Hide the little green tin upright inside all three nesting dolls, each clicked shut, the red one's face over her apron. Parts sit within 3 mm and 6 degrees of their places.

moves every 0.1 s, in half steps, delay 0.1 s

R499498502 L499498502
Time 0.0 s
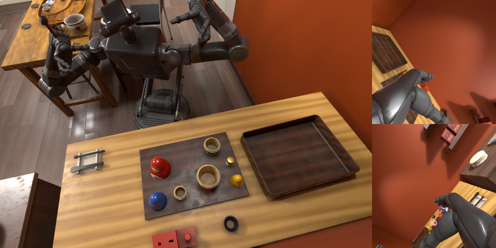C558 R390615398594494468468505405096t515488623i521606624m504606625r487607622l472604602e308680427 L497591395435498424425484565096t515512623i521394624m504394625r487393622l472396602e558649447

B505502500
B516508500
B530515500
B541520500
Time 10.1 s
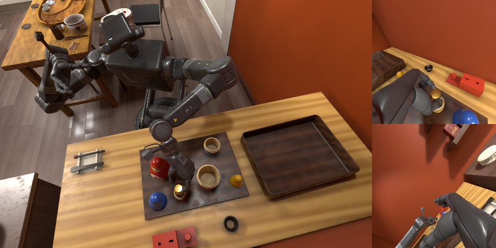C558 R398615370594494468468505405096t515488623i521606624m504606625r487607622l472604602e316680400 L485672287480586454410502543012t515472624i516435625m506455563r490457556l478458551e528622376

L503534503501500504500
L503542503
L502540501
L501528502
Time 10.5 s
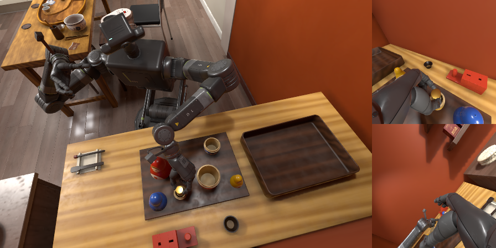C558 R398615370594494468468505405096t515488623i521606624m504606625r487607622l472604602e316680400 L486681287478586454410500543012t515472624i516435625m506455563r490457556l478458551e529625375

L499518502
L499508502
hold
hold
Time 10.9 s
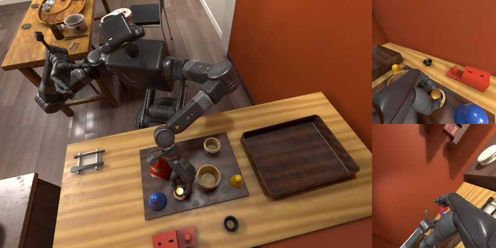C558 R398615370594494468468505405096t515488623i521606624m504606625r487607622l472604602e316680400 L486683287478586454410500543012t515472624i516435625m506455563r490457556l478458551e529626374

Lt501489498i501510498
L502498501502500501500t500496499i500503499
Lt500501500i500499500
Lt500502500
Lt500502500i500499500
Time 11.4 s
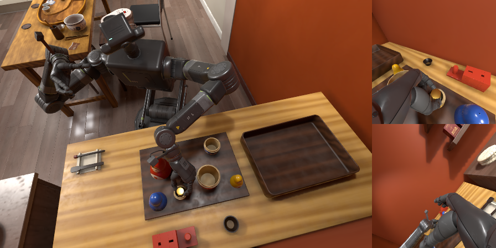C558 R398615370594494468468505405096t515488623i521606624m504606625r487607622l472604602e316680400 L486684287478587455410499543014t515473624i515433625m506455563r490457556l478458551e529626374

Lt500502500i500498500
Lt500503500i500497500
L501492502t500504500m500501502r500501502l500501501
L503472503m500501506r500502504l500502504
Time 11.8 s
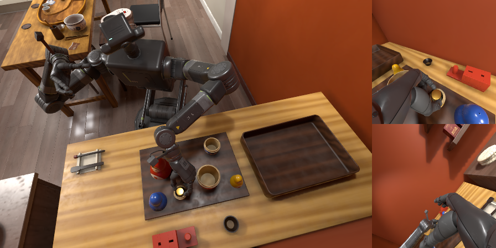C558 R398615370594494468468505405096t515488623i521606624m504606625r487607622l472604602e316680400 L486683287478587455410499543019t515476624i515430625m506455563r490457556l478458551e529626374

L507452504i500499500r500504505l501503504
L512444505i500499500m500500506r500502506l501501505
L516450504m500500506r500500504
L509470504r500499503l500500502
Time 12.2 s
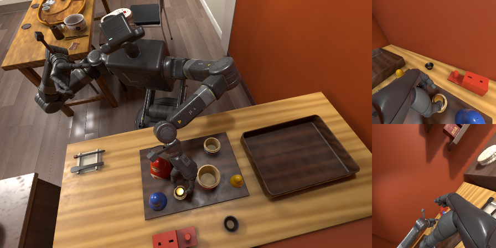C558 R398615370594494468468505405096t515488623i521606624m504606625r487607622l472604602e316680400 L488673288478587455410499543020t515478624i515429625m506456571r490460563l479460556e531623377

Lm500500502r500500502l500500502
Lm500500501r500500502
L501498502r500500502l500500502
Lm500500501
hold
Ll501500501
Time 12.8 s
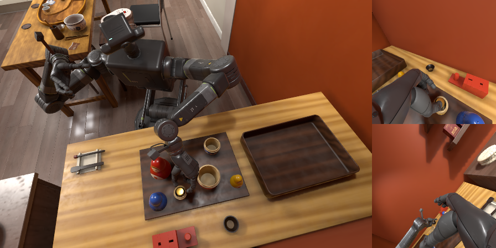C558 R398615370594494468468505405096t515488623i521606624m504606625r487607622l472604602e316680400 L489672288478587455410499543021t515478624i516429625m506456574r490459566l479461560e531622378

L501498502
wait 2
Lt500501500i500498501m500500501
Lt500508501i501489502m499499510
Lt500520502i501478502m498487534
Lt500529500i504475500m498459548
Lt500526497i504478497m499446540
